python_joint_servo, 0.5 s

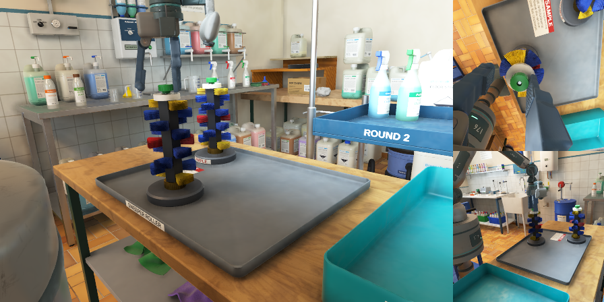R joints -9 31 100 0 48 154, 586 90 261, 1 0 -100, 58 -81 1, 60. Torso joints 275. Camera 15 -298 303, 87 41 -28, 41 -91 -4
arm.servo_j([-0.161, 0.549, 1.737, -0.001, 0.837, 2.684])
arm.gripper.move(0.060)
torso.move(0.275)

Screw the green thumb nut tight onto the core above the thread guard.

arm.servo_j([-0.155, 0.462, 1.715, 0.000, 0.949, 2.676])
